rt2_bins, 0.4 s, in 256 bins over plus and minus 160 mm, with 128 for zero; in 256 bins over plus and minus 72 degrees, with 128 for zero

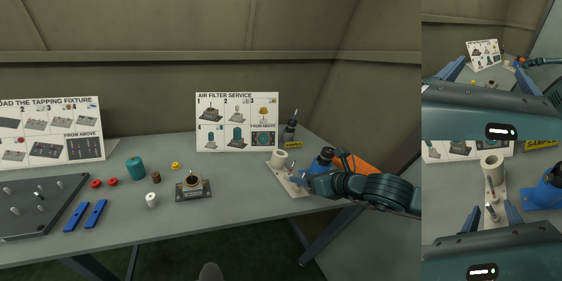R 464 -317 67, 75 24 -62, 31 -95 0, 52. L 278 279 384, 74 -67 -7, -68 -73 -12, 110. Base. Head 0 33. Camera 118 0 446, 84 0 -54, 0 -100 0

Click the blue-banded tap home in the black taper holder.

0 128 129 127 128 128 128 226 128 128 128 128 128 128 0 128 128 128 128 128
